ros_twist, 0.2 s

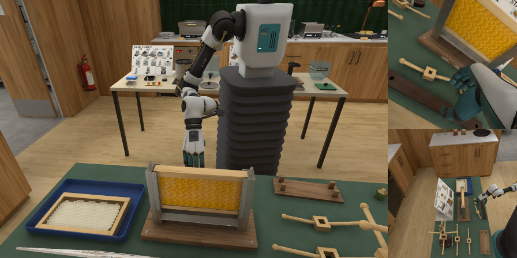R 377 -319 71, 2 11 -99, 99 -15 1, 52, tips 15 13 124, 21 80 126, 4 80 125, -13 80 122, -27 82 110. Base. Camera 1013 -395 599, -86 7 -50, 9 100 -2

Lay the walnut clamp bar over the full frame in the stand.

twist: {linear: {x: -0.059, y: 0.011, z: -0.090}, angular: {x: -0.12, y: 0.05, z: 0.00}}
gripper: {position: 0.052}
thumb: {thumb_x: 0.000, thumb_y: 0.000, thumb_z: 0.000}
index: {index_x: 0.000, index_y: 0.000, index_z: 0.000}
middle: {middle_x: 0.000, middle_y: 0.000, middle_z: 0.000}
ring: {ring_x: 0.000, ring_y: 0.000, ring_z: 0.000}
little: {little_x: 0.000, little_y: 0.000, little_z: 0.000}
cmd_vel: {linear: {x: 0.000, y: 0.000}, angular: {z: 0.00}}
